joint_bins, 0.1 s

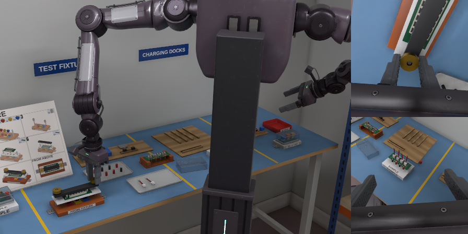R joints 1 82 -43 120 -20 21 -158, 347 -153 280, 21 83 -52, 97 -10 22, 110. L joints -29 84 -93 94 33 -9 57, -105 478 83, 0 0 -100, 46 89 0, 29. Torso joints 930. Base. Camera -1461 -111 922, 90 20 -38, 23 -97 2

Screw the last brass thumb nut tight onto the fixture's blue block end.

128 128 128 128 128 128 128 255 139 128 116 128 128 129 88 45 128 128 128 128
